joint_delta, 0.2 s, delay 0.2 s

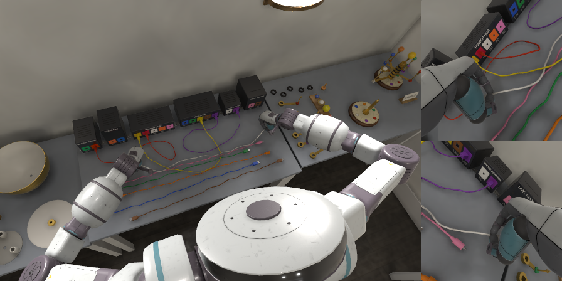R joints 59 75 -68 105 48 -44 32, 615 -469 43, -7 -13 -99, 98 18 -10, 0, tips 24 48 132, 27 68 135, 8 55 83. L joints 45 54 -49 115 33 -65 31, 614 248 44, -3 15 -99, -94 33 8, 0, tips 24 -48 133, 27 -69 135, 9 -55 87. Torso joints 519. Base. Camera 52 148 1269, 42 -21 -88, -33 -94 7

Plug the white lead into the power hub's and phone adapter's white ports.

R548456485455644500230500t501503499i500496498m500500501 L565473465444612528311500t500497499i500503498m500501499 B500500500
